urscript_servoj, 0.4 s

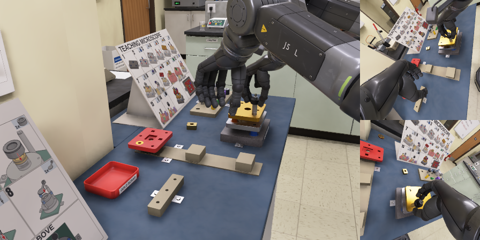R joints 115 0 -100 105 82 -102 136, 400 43 131, 0 0 -100, 82 -57 0, 30, tips 15 24 125, 24 69 125, 6 69 125, -10 41 60, -22 41 54. L joints 96 78 -70 114 104 -73 -7, 419 298 203, 0 0 -100, -71 70 0, 36, tips 15 -21 124, 21 -72 125, 4 -72 125, -13 -73 121, -27 -75 109. Torso joints 255. Base. Camera 264 906 439, 36 -84 -40, -92 -38 -2
servoj([2.0041, 0.0078, -1.7450, 1.8320, 1.4334, -1.7868, 2.3701]) # right
rq_move(176) # right
set_thumb([0.015, 0.024, 0.125]) # right
set_index([0.024, 0.069, 0.125]) # right
set_middle([0.006, 0.069, 0.125]) # right
set_ring([-0.010, 0.041, 0.060]) # right
set_little([-0.022, 0.041, 0.054]) # right
servoj([1.6789, 1.3576, -1.2159, 1.9905, 1.8146, -1.2756, -0.1166]) # left
rq_move(159) # left
set_thumb([0.015, -0.021, 0.124]) # left
set_index([0.021, -0.072, 0.125]) # left
set_middle([0.004, -0.072, 0.125]) # left
set_ring([-0.013, -0.073, 0.121]) # left
set_little([-0.027, -0.075, 0.109]) # left
set_torso([0.255])
set_base([0.000, 0.000, 0.0000])

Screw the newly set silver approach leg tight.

servoj([1.9674, 0.2878, -1.7215, 2.0809, 1.1640, -1.3563, 1.6165]) # right
rq_move(175) # right
set_thumb([0.016, 0.024, 0.125]) # right
set_index([0.023, 0.069, 0.125]) # right
set_ring([-0.010, 0.041, 0.064]) # right
set_little([-0.022, 0.041, 0.057]) # right
servoj([1.6793, 1.3579, -1.2157, 1.9899, 1.8149, -1.2769, -0.1171]) # left
set_index([0.021, -0.073, 0.125]) # left
set_middle([0.004, -0.073, 0.125]) # left
set_ring([-0.013, -0.072, 0.121]) # left
set_base([0.000, 0.000, -0.0001])
